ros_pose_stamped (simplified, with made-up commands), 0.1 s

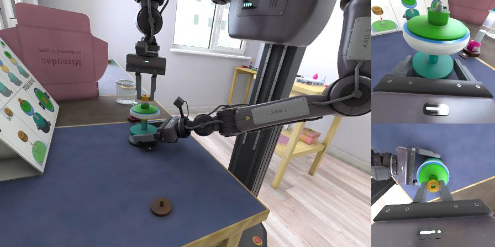R 441 -128 1001, 0 0 -100, 84 -55 0, 30. L 441 -126 877, 60 -74 -32, -78 -63 0, 98. Base. Camera 720 385 1173, -61 -68 -40, -77 62 12
right_pose: {position: {x: 0.4412, y: -0.1282, z: 1.0011}, orientation: {x: -0.879, y: -0.477, z: -0.002, w: 0.001}}
right_gripper: {position: 0.0297}
left_pose: {position: {x: 0.4414, y: -0.1261, z: 0.8773}, orientation: {x: 0.731, y: -0.351, z: 0.528, w: 0.251}}
left_gripper: {position: 0.0979}
base: {forward: 0.0000, left: 0.0000, turn_left: 0.000}

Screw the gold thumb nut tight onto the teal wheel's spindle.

right_pose: {position: {x: 0.4411, y: -0.1280, z: 1.0014}, orientation: {x: -0.766, y: -0.642, z: -0.002, w: 0.002}}
right_gripper: {position: 0.0238}
left_pose: {position: {x: 0.4412, y: -0.1263, z: 0.8773}, orientation: {x: 0.731, y: -0.351, z: 0.528, w: 0.251}}
left_gripper: {position: 0.0919}
